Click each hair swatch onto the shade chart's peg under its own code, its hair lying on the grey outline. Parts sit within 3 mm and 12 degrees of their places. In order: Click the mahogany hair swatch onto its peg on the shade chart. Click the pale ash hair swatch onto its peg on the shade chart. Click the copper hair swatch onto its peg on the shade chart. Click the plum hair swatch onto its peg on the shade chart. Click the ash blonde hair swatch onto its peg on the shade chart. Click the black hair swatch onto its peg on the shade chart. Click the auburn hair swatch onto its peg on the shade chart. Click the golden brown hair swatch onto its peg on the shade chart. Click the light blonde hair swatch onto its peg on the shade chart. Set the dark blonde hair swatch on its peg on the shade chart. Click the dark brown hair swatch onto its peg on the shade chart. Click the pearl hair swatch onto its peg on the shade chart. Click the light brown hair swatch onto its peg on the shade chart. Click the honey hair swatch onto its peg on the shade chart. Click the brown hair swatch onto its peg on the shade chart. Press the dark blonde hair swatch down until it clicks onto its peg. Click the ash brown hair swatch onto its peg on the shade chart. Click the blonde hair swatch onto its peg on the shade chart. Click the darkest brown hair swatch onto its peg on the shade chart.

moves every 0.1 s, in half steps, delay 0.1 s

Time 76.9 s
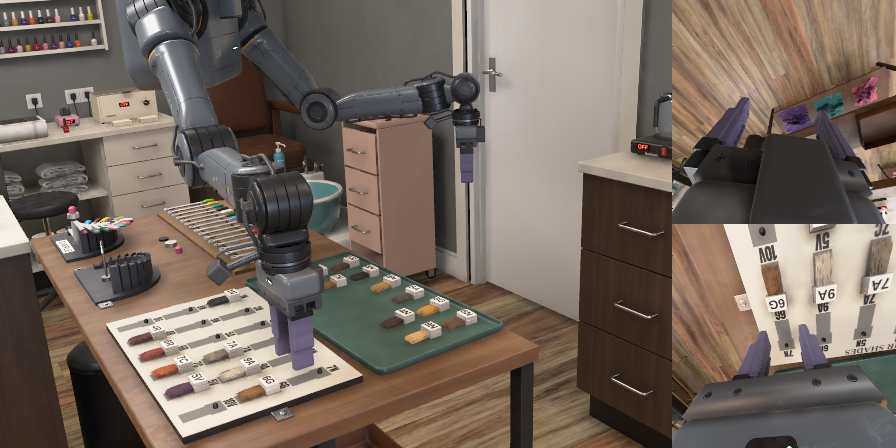C518 R481617478500600500451500587041e444565561 L574617701500600500485500401094e487572724

R588500556
R588500556
R588500556
R588500556
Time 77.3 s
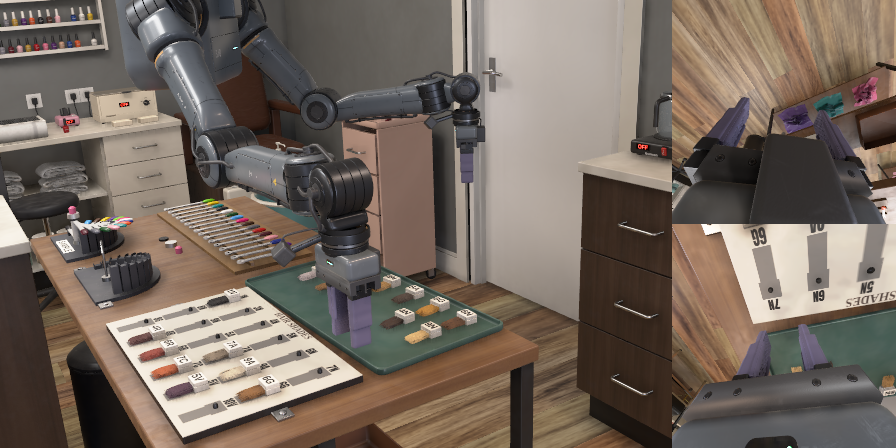C518 R501617490500600500451500587041e451566566 L574617701500600500485500401094e487572724

R586502555
R582502551500498500500
R571504546
R553508533
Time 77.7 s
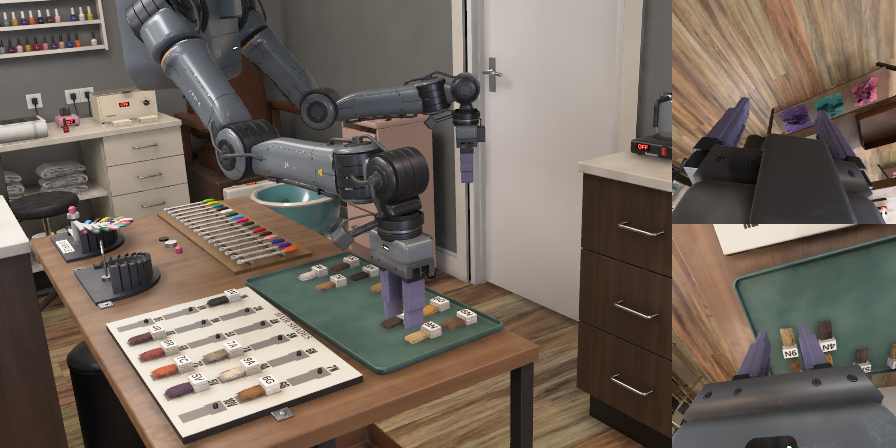C518 R520618502500600500450500587041e460563570 L574617701500600500485500401094e487572724

R533512523
R517512511
R504510502
hold
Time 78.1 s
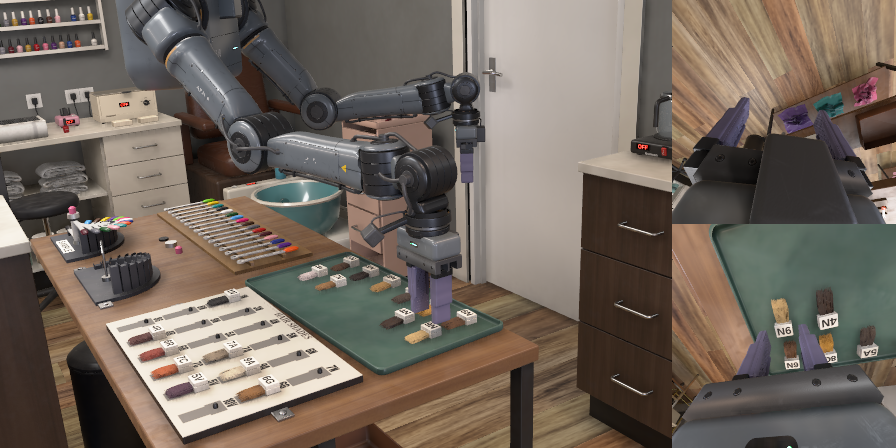C518 R526620506500600500450500587041e463562570 L574617701500600500485500401094e487572724

hold
R500500500
hold
R500502500
R500508500
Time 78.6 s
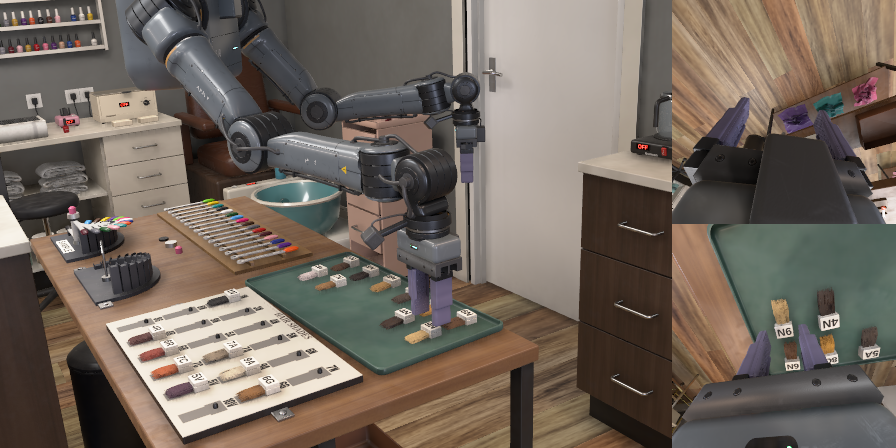C518 R526621506500600500450500587041e462562571 L574617701500600500485500401094e487572724

R499516502
R499522502
R500524500
R501518498
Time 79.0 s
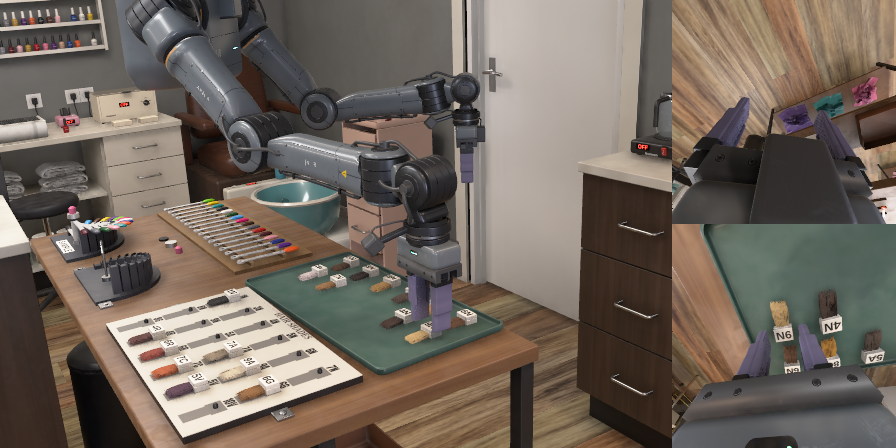C518 R526624506500600500450500587041e463561570 L574617701500600500485500401094e487572724

R501510498
R500504500
hold
R500500500500500500460
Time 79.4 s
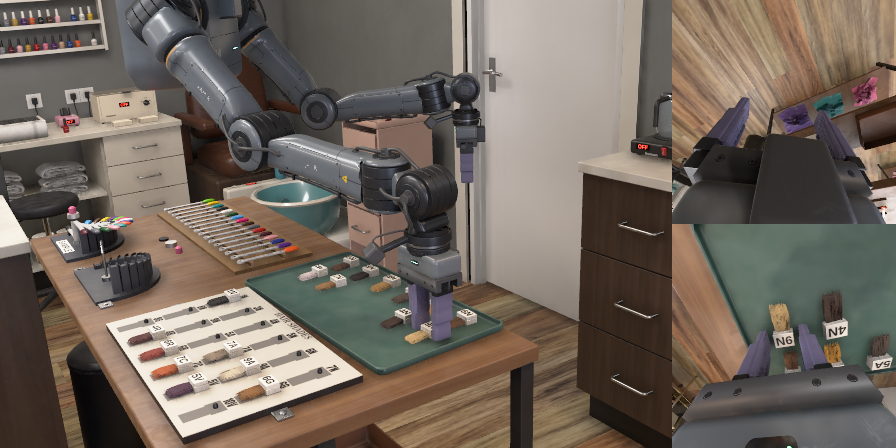C518 R526627506500600500450500587041e463561570 L574617701500600500485500401094e487572724

hold
hold
hold
hold
hold
